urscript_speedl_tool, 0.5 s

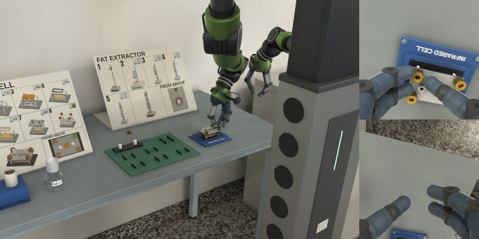R 328 539 1530, 0 100 0, 80 0 -59, 20, tips 0 -19 146, 12 18 146, -12 18 146. L 164 620 1383, -1 100 1, -73 1 -68, 12, tips 0 15 145, 12 -14 147, -12 -14 146. Base. Camera 681, 1 40 92, 100 -2 0

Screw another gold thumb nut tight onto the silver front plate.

speedl(in_tool([0.000, 0.000, 0.000, 0.00, 0.00, 0.00]), a=5) # right
rq_move(214) # right
set_thumb([0.000, 0.000, 0.000]) # right
set_index([0.000, 0.000, 0.000]) # right
set_middle([0.000, 0.000, 0.000]) # right
speedl(in_tool([0.005, -0.003, 0.001, -0.01, 0.00, -2.13]), a=5) # left
rq_move(231) # left
set_thumb([0.000, 0.000, 0.000]) # left
set_index([0.000, 0.000, 0.000]) # left
set_middle([0.000, 0.000, 0.000]) # left
set_base([0.000, 0.000, 0.000])
